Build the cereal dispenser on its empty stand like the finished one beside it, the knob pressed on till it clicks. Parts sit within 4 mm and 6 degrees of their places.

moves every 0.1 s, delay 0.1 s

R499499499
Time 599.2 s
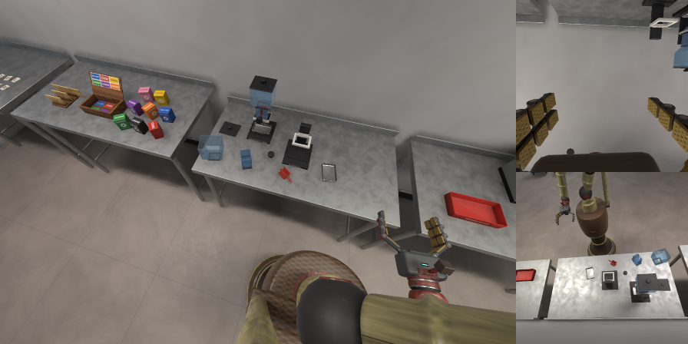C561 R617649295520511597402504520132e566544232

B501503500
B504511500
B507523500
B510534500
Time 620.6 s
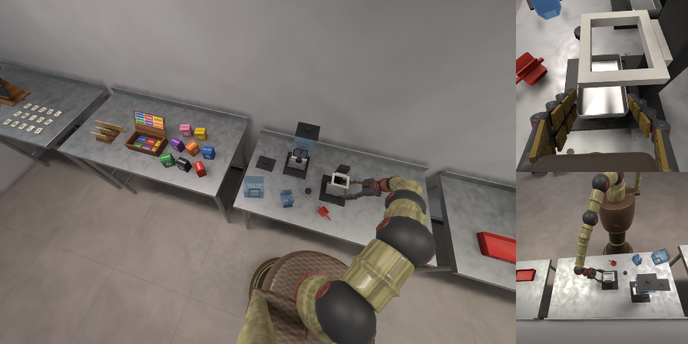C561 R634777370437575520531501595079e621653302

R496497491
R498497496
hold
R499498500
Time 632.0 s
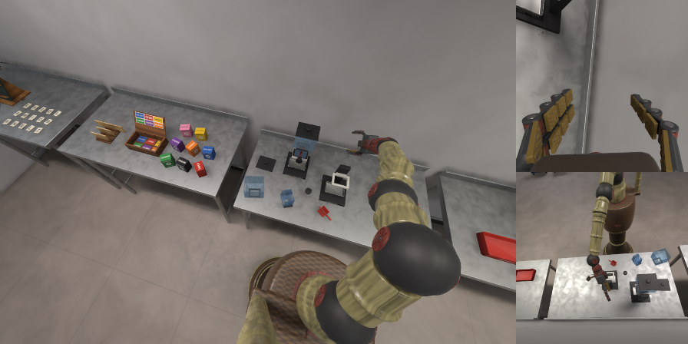C561 R630719421488574566509435575090e588619295

R436491466488485515500
R440490460486486514500
R444490454485487513500
R447491449483487513500
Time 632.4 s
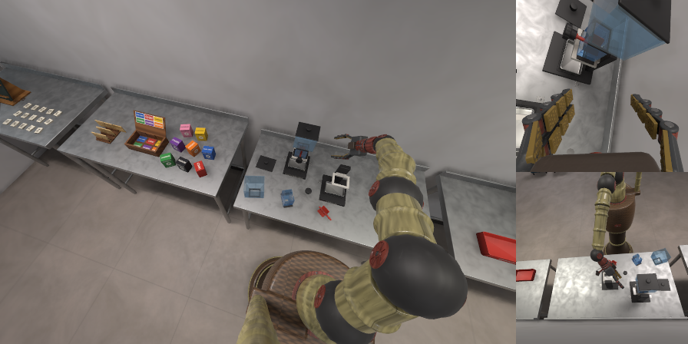C561 R604715407461579548505449586090e584610292

R450492445481487512500
R455494442479488510500
R460497440478489508500
R464505443479490507500
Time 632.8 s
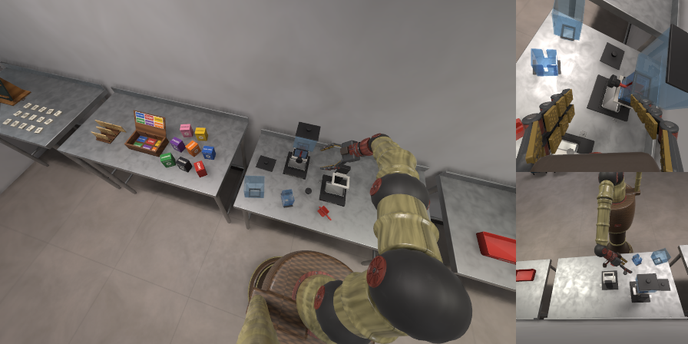C561 R584713385443580519496474596090e580603291

R469513449481491506500
R475526460485493504500
R480538471490495502500
R483551480494497501500
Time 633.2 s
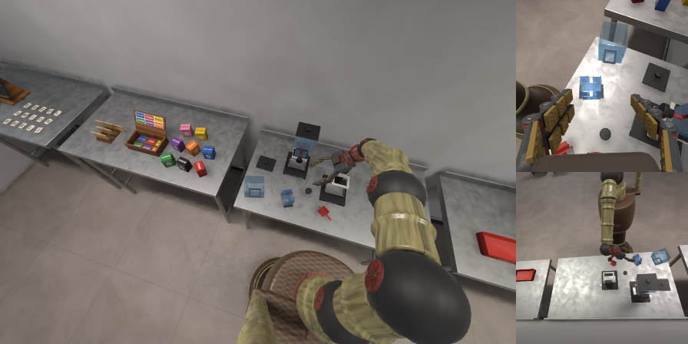C561 R571722367437578495486495599090e579606294

R485556489497499501500
R488552494
R491541496
R494527496500500499500
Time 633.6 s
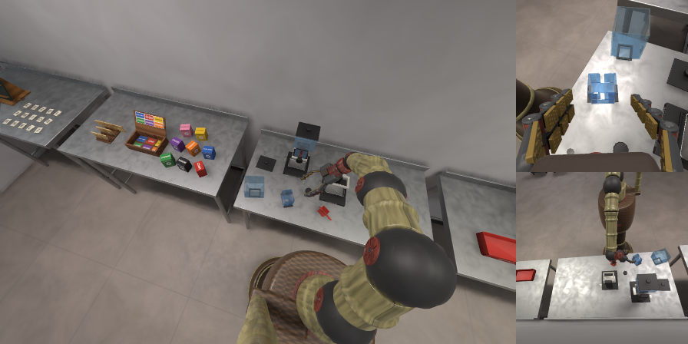C561 R565745362436576490484500599090e579619300

R497516497
R499506498
hold
hold
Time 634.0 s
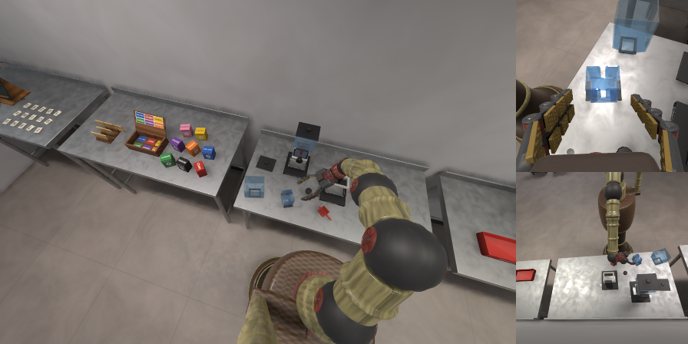C561 R564751362436576489484500599090e579622301

hold
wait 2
R501499499
R502499499
hold
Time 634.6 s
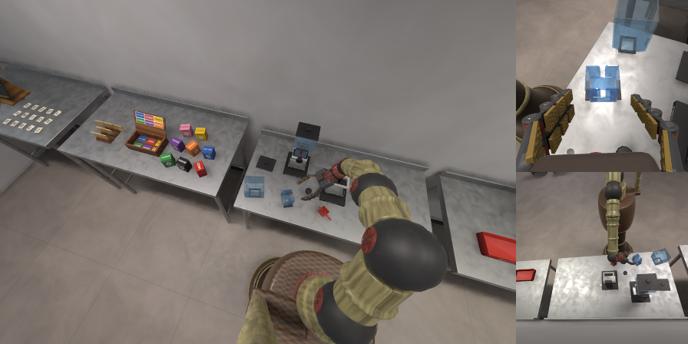C561 R564752362437577490484500599090e579623301

hold
hold
R497501498500500500510
R493504498
R487509497500501500500
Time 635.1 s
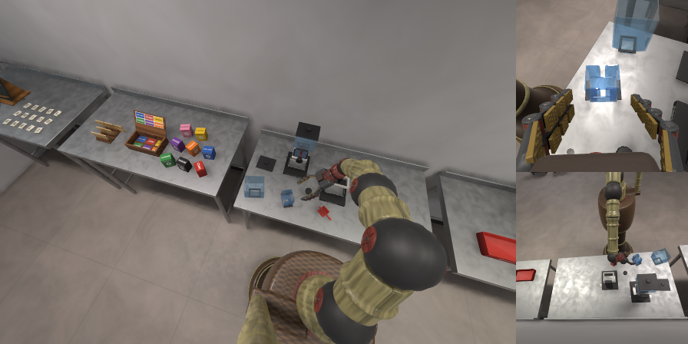C561 R563753362437577490484500599090e578623302

R482514497501502500500
R478521495501502500500
R477525495
R479524496
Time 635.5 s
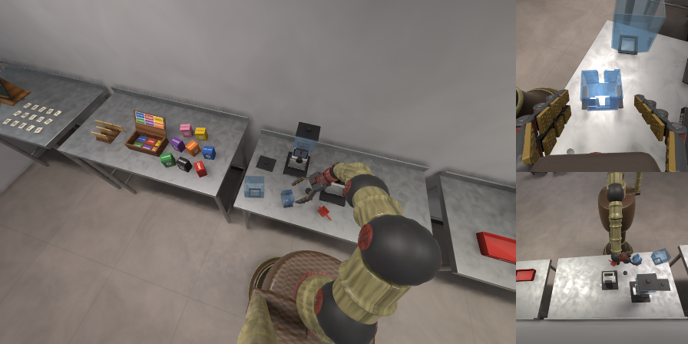C561 R554762361436577491486500599100e575628303

R483520497
R489513497
R493507497
hold
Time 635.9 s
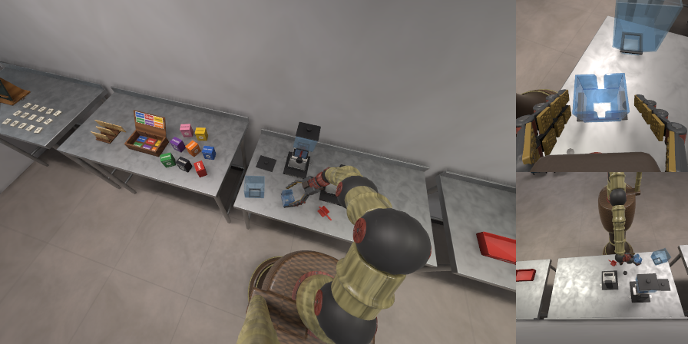C561 R548769360436577491486500599100e573632304

hold
R501498499
hold
R500498499500500500469
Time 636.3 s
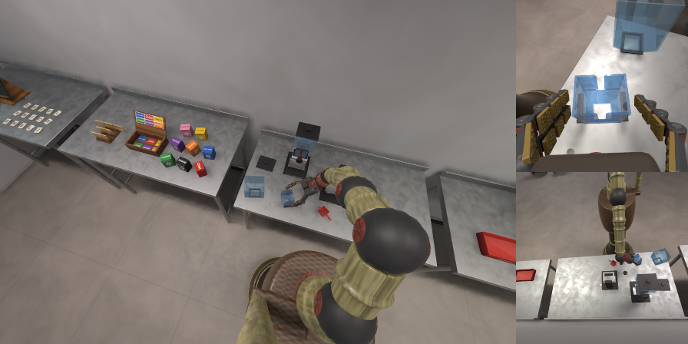C561 R548769360436577492486499599100e572632304

hold
hold
hold
hold
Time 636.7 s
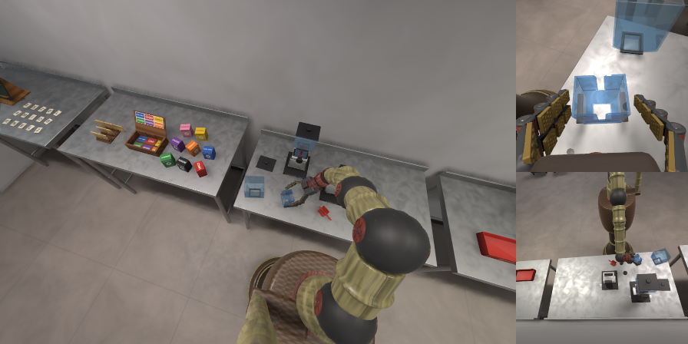C561 R548769360436577492486499599094e572632304

hold
hold
hold
hold
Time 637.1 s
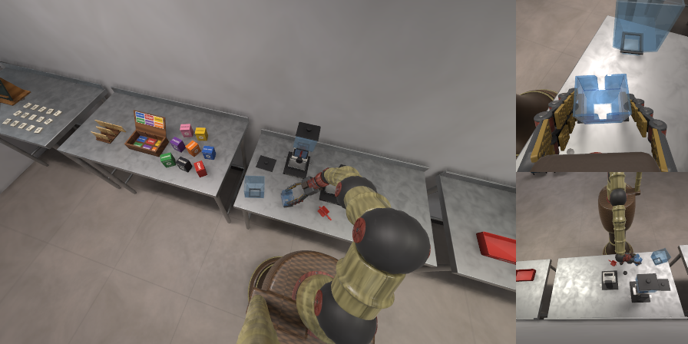C561 R548769360436577492486499599073e572632304

hold
R501498499500500500494
R501493499
R501487499
R500478499
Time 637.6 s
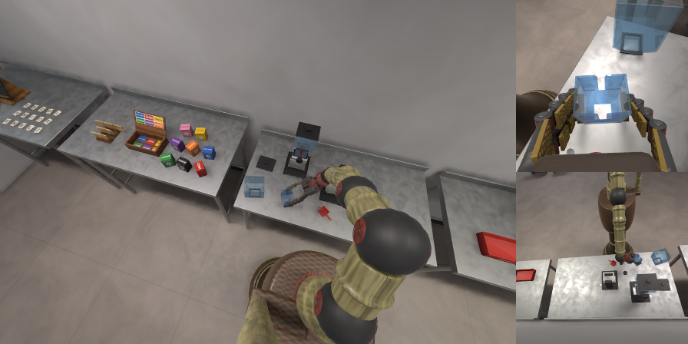C561 R548767360437577492486499599073e572630303

R501473498499500500500
R508480499497503497500
R516491500495507494500
R527498501493511489500
